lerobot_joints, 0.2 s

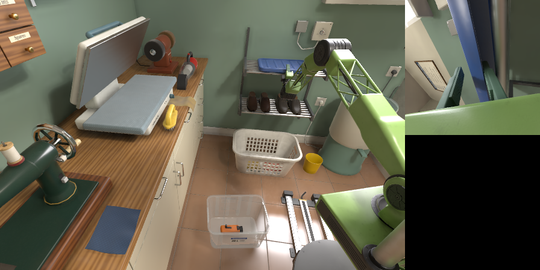R joints 4 65 82 13 -83 -98, 1201 -129 913, 85 -28 44, 42 -14 -90, 40. Torso joints 530. Base. Camera -244 749 1473, 79 -13 -61, -16 -99 0
{"j1.pos": 3.8, "j2.pos": 64.6, "j3.pos": 81.8, "j4.pos": 12.7, "j5.pos": -83.3, "j6.pos": -98.1, "grip.pos": 38, "t1.pos": 529.6, "forward.pos": 0.0, "left.pos": 0.0, "turn_left.pos": 0.0}

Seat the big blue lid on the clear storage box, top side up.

{"j1.pos": 3.9, "j2.pos": 64.6, "j3.pos": 81.5, "j4.pos": 12.7, "j5.pos": -83.0, "j6.pos": -98.2, "grip.pos": 38, "t1.pos": 529.7, "forward.pos": 0.0, "left.pos": -0.1, "turn_left.pos": 0.0}
